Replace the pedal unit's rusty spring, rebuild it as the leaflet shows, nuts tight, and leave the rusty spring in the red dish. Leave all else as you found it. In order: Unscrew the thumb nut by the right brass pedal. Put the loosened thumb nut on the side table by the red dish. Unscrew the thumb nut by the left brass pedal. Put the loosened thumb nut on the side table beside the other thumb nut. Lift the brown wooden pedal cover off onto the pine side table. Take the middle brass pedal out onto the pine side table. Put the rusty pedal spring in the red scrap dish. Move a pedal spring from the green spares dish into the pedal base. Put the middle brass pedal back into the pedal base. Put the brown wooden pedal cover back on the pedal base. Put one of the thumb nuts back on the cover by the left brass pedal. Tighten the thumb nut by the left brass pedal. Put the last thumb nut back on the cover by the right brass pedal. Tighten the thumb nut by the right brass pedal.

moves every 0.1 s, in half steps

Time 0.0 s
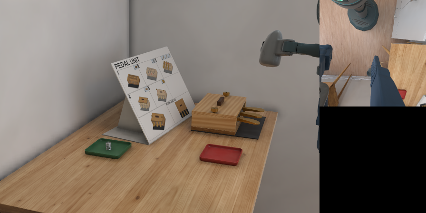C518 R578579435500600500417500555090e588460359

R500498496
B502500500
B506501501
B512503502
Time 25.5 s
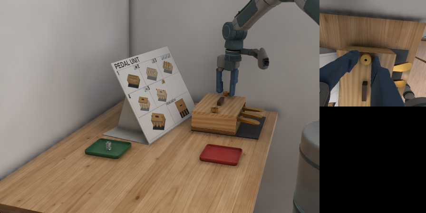C518 R574619674500600501579501439036e606509597

R489498485500616500500
R485494489498616500500
R485496493498616502500
R486496495500616502500
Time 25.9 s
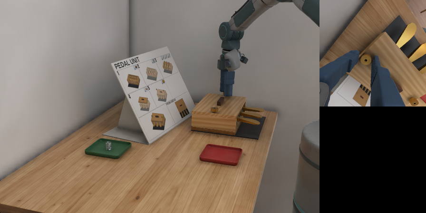C518 R571619672501600500506500400036e604509596

R486498499502616502500
R484496501502616502500
R486498505500616502500
R487498509500616502500
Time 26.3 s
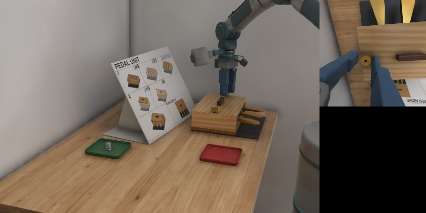C518 R568619673500600500428500431036e603511596

R491498511500616502500
R495496512502608500500
R503498508502576500500
R506502503502538500500
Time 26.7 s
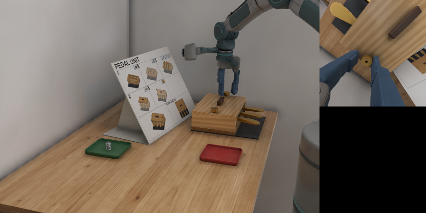C518 R567620676500600500400500490036e602514598

R506500501502512502500
R502498498502502500500
hold
hold
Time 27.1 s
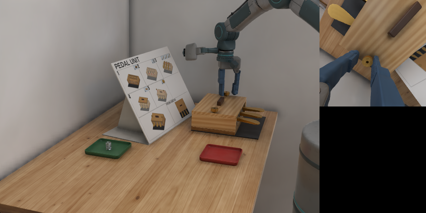C518 R567620676500600500400500493036e602514598

R502496496500500500485
hold
hold
hold
hold
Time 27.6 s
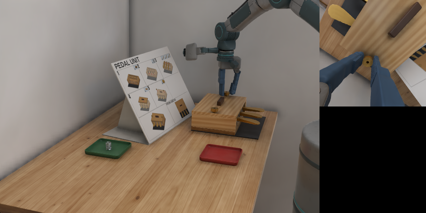C518 R567620676500600500400500493024e603514598

hold
R500496496500496500496
R503496494500472500500
R503496492500444500500
